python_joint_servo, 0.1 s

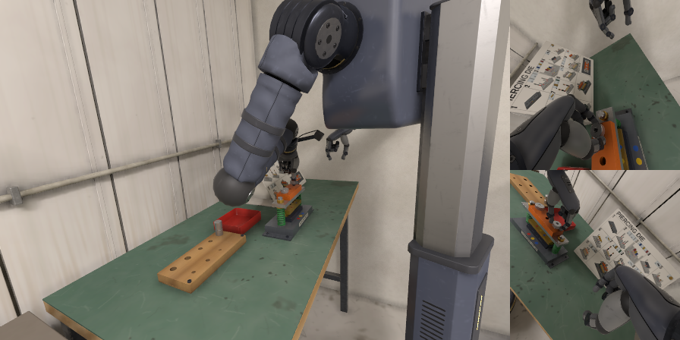R joints 21 94 -55 131 64 -26 8, 360 -301 1014, 0 0 -100, 77 64 0, 23, tips 15 20 124, 15 73 126, 7 44 74, -10 41 66, -21 39 59. L joints 25 20 -61 120 18 -79 24, 370 -42 965, -1 1 -100, -69 72 1, 12, tips 15 -28 124, 15 -65 125, 6 -45 63, -10 -43 56, -22 -42 51. Torso joints 845. Base. Camera -240 598 1206, 78 -59 -21, -62 -78 -8
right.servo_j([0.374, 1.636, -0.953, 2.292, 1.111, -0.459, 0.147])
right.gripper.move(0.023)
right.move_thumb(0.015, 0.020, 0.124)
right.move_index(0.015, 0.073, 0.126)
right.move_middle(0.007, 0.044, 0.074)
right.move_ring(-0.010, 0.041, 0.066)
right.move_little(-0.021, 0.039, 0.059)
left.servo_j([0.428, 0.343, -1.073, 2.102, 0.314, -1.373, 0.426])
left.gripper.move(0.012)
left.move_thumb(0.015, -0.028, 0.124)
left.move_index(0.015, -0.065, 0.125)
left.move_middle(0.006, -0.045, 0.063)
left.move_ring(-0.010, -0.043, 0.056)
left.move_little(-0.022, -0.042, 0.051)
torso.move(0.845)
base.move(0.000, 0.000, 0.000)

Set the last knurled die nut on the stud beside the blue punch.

right.servo_j([0.374, 1.637, -0.953, 2.292, 1.113, -0.458, 0.146])
right.move_index(0.015, 0.074, 0.125)
right.move_middle(0.006, 0.044, 0.074)
right.move_ring(-0.010, 0.040, 0.065)
right.move_little(-0.021, 0.040, 0.060)
left.servo_j([0.574, 0.427, -1.112, 2.018, 0.734, -1.199, -0.001])
left.gripper.move(0.000)
left.move_thumb(0.015, -0.039, 0.121)
left.move_index(0.017, -0.054, 0.122)
left.move_little(-0.021, -0.041, 0.052)
